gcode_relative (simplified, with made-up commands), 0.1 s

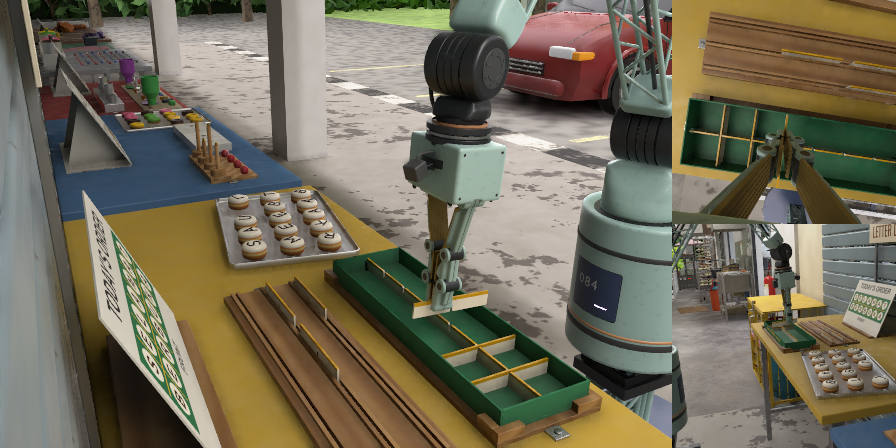R 699 203 85, 7 0 -100, 2 -100 0, 2. Camera 1198 912 532, -39 -85 -36, -91 42 -1

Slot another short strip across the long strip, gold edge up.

G91 G1 X-0.4 Y-0.1 Z-1.0 A0.0 B-0.1 C-0.2 S0.0
